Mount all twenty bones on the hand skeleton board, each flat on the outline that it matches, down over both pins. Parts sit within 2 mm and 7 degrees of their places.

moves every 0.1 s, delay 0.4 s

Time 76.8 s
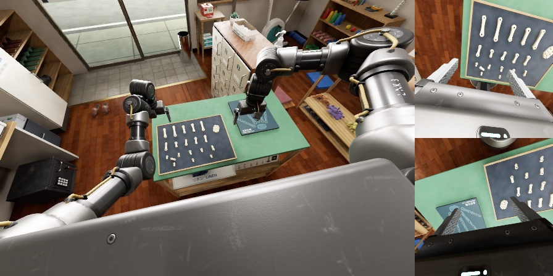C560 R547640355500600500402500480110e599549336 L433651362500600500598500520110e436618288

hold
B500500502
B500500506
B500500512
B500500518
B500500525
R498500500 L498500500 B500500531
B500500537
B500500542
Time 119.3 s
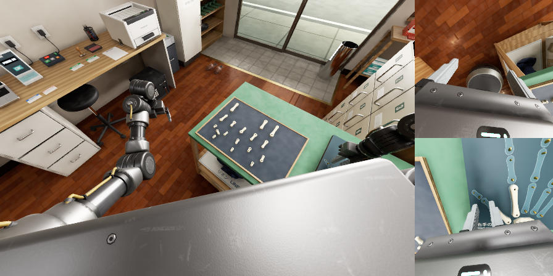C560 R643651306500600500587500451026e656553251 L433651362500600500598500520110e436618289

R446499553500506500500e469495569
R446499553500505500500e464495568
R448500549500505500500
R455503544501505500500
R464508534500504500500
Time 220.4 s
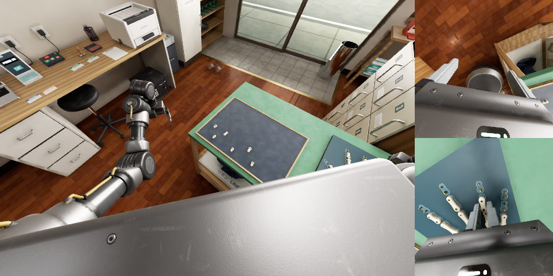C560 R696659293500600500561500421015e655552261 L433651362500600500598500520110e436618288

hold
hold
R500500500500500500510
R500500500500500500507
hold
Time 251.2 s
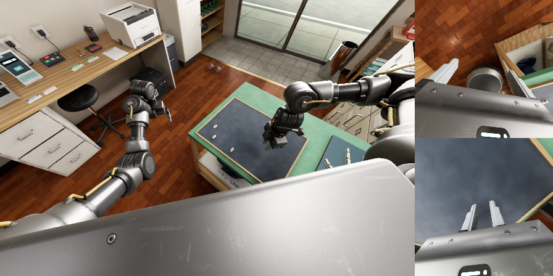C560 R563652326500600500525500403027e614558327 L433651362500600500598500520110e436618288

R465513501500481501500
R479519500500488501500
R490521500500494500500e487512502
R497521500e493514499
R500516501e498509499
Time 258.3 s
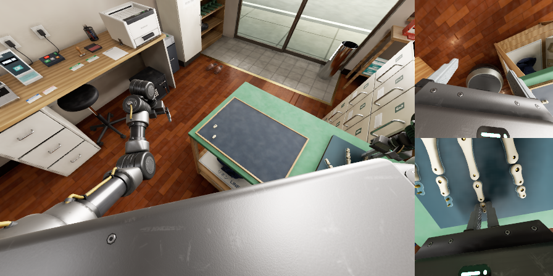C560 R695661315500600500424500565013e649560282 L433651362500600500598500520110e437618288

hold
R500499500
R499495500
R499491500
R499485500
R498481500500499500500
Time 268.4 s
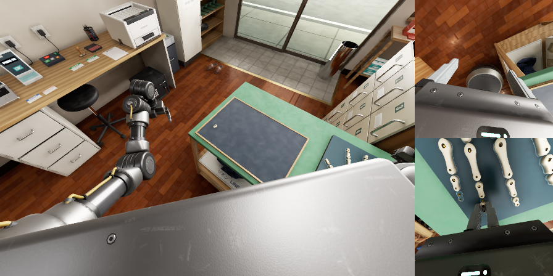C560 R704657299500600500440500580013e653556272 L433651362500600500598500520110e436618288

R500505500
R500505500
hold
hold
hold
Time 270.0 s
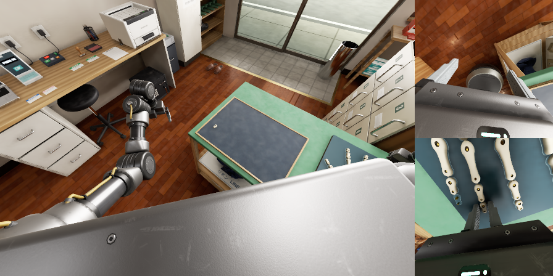C560 R703661298500600500440500580020e652557273 L433651362500600500598500520110e436618288

R460490512499481500500e506489475
R447495518500474500507
R435498521500469500500
R428499525500466501500
R425500525500465501500
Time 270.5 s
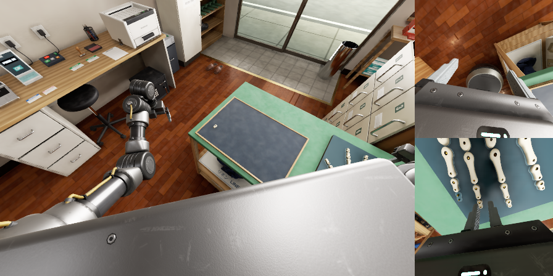C560 R697652301500600500432500574020e655552264 L433651362500600500598500520110e436618288

R424500525500464501500
R425500525500464501500
R424500525499464501500
R424501525500464501500
R424501525500465500500
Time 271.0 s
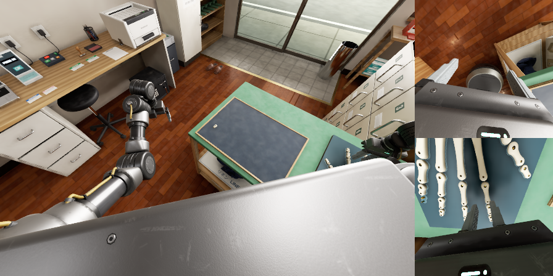C560 R669651310501600500406500534027e655550260 L433651362500600500598500520110e436618289

R425500525500465500500
R425499525500465500500e482508554
R424500525499464501500
R425500525500464501500
R424500525500464501500
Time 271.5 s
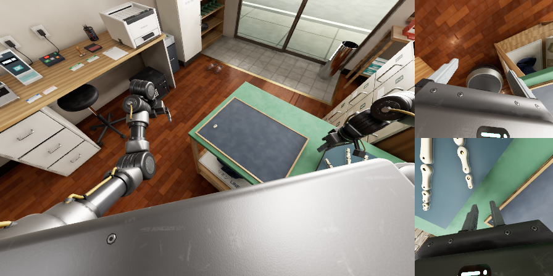C560 R633651322500600500403500475027e653552273 L433651362500600500598500520110e436618288

R425500524500464500500
R425499525500464500500e449505562
R425500525500465500500e444504558
R424499526500464500500e438501555
R424500525500464500500e434501549
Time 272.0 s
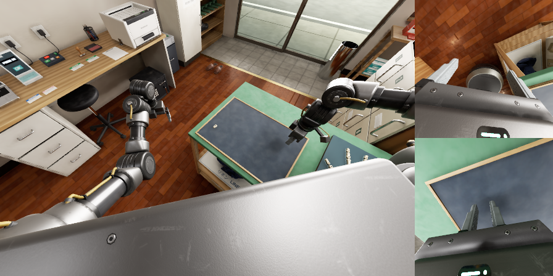C560 R597651334500600500434500425027e640557301 L433651362500600500598500520110e436618288

R425500525500464500500e429492545
R424499525500464500500e427493538
R425499525500464500500e425494531
R427500524500466501500e428496523
R430501523501467501500e429496517
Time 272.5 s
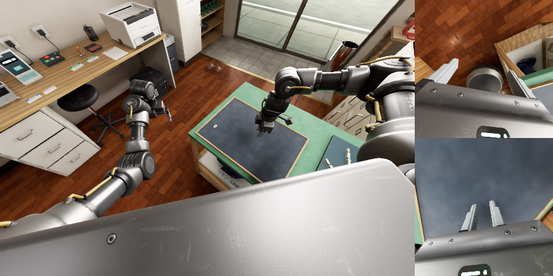C560 R561651346500600500488500401027e613558328 L433651362500600500598500520110e436618288

R439503520501471500500e437502510
R450506516501476500500e447504505
R465513511500483500500
R479518508501490501500
R490522503500495501500
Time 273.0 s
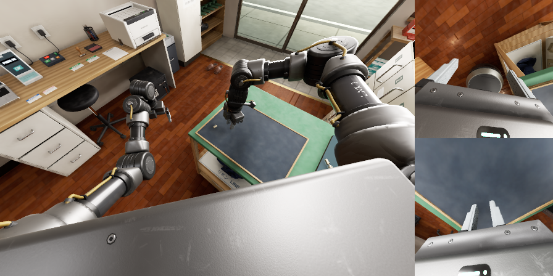C560 R526652358500600499545499411027e577556342 L433651362500600500598500520110e437618288

R498521502
R500517500
R500512500501500500500
R499506500
hold
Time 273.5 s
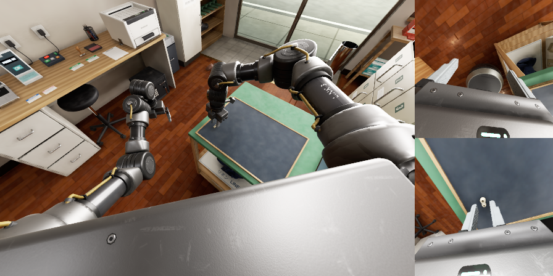C560 R509658363500600500567500426027e559560343 L433651362500600500598500520110e437618288

hold
hold
R501500500500500500473
hold
hold
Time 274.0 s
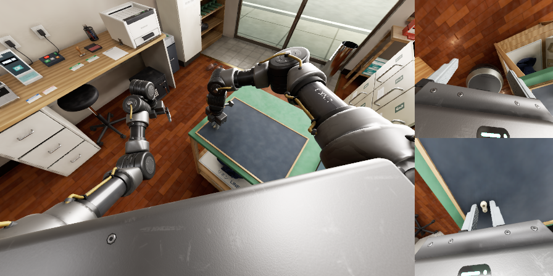C560 R509663364500600500567500426027e558564343 L433651362500600500598500520110e436618288

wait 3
R500497499
R500493499
R501486499500501500500
R504480499500502500500
R512476496500506500500
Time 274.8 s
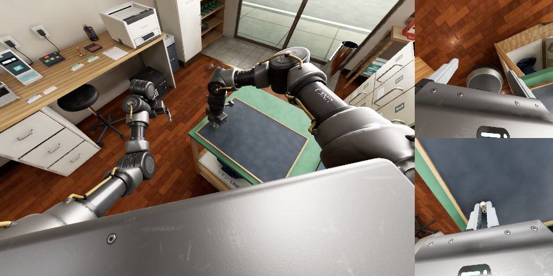C560 R509663364500600500567500426013e558564343 L433651362500600500598500520110e436618288

R524476491500511500500
R538481485499519500500
R551489479499525500500
R561496475499530500500
R567499472500532500500
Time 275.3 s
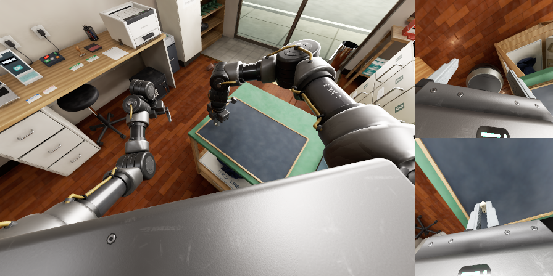C560 R514654362500600501562501421013e566558344 L433651362500600500598500520110e437618288

R569499472500534500500
R570500472499534500500
R570500471499535500500
R570500471499535500500
R570500471499535500500e561494455
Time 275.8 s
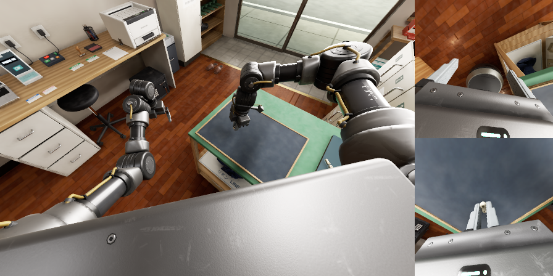C560 R539651352500600501523501403013e589558339 L433651362500600500598500520110e436618288

R570500472499534500500
R570500472500534500500
R570500472500534499500
R571500471500535499500
R570500471500535500500
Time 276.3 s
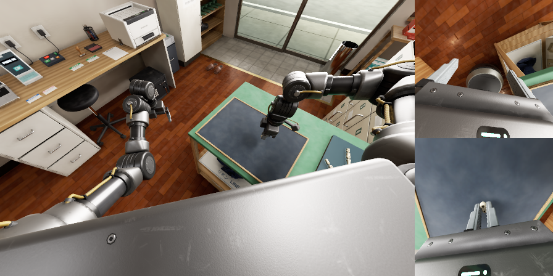C560 R573651338499600500465500406013e622558321 L433651362500600500598500520110e436618288

R571500471500535500500
R570500471500534500500
R570500472500534499500
R570500472500534499500
R571500472500535500500e509493449
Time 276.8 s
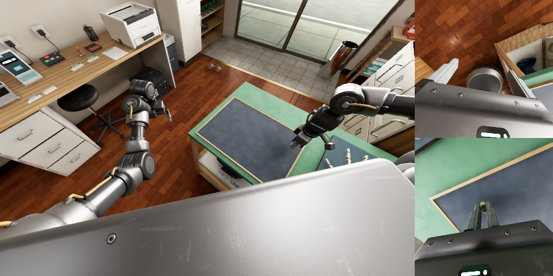C560 R606651324500600500420500440013e645555292 L433651362500600500598500520110e436618288

R571499472500535500500e506495454
R570499471500535500500e505496461
R570500471500534499500e502496469
R569500472500534499500e501498477
R571500471500535499500
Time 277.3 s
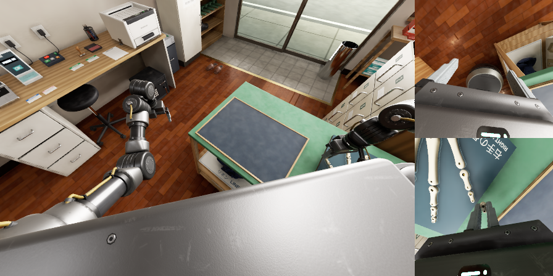C560 R640651311500600500400500494013e655550263 L433651362500600500598500520110e436618288

R570501472500535500500
R570504472500534499500
R565507474500532499500
R557509477500528499500
R546510482500523499500
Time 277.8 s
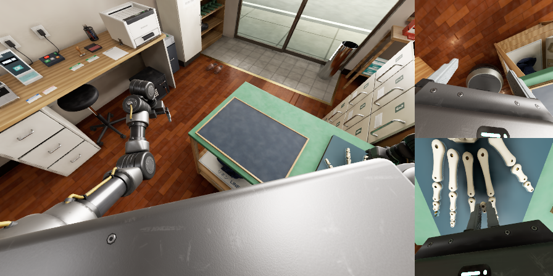C560 R674651297500600500414500550013e656549249 L433651362500600500598500520110e436618288

R534509488500516499500
R521507493500510499500
R510505497
hold
hold
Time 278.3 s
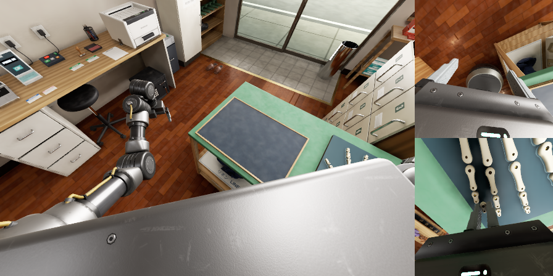C560 R702655286500600500446500584013e655552256 L433651362500600500598500520110e436618288

R499500500
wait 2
R499501500
R499503500500501500500
R499505500e500498504
R499506500e500498505
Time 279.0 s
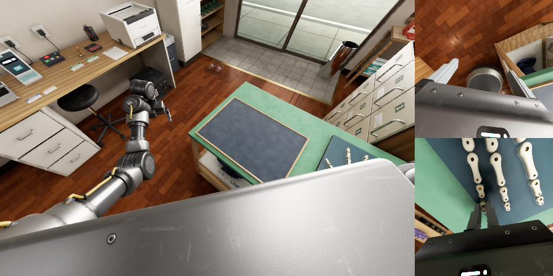C560 R706657284500600500451500587013e655554261 L433651362500600500598500520110e436618288

R499506499e500499505
R500506500e499499504
R500505500
R500506500
R500504501
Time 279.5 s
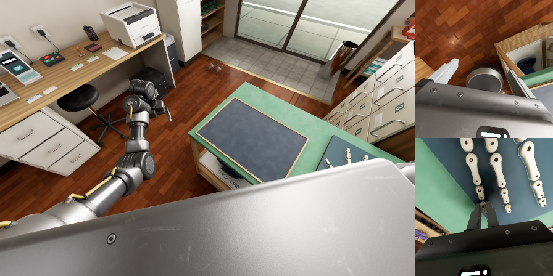C560 R705659284500600500452500588013e655554262 L433651362500600500598500520110e436618288

R500502500
hold
hold
R500500499500500500510
R500500499500500500507
